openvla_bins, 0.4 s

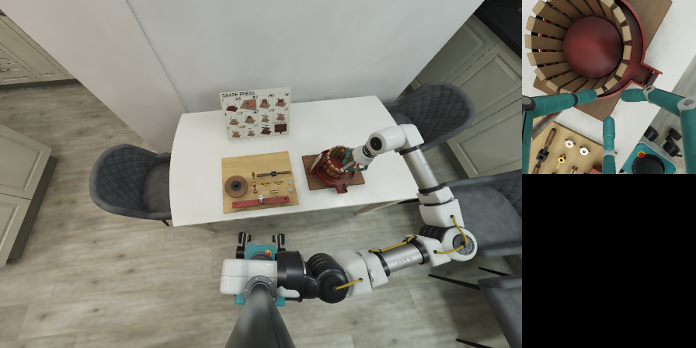R 418 -31 865, 0 28 96, 5 96 -28, 34, tips 0 -24 200, 20 11 199, -20 11 200. Base. Camera 1771, -1 -39 -92

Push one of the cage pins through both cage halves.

56 134 119 124 134 146 48 128 128 128 128 128 128 128 128 128 128 128 128
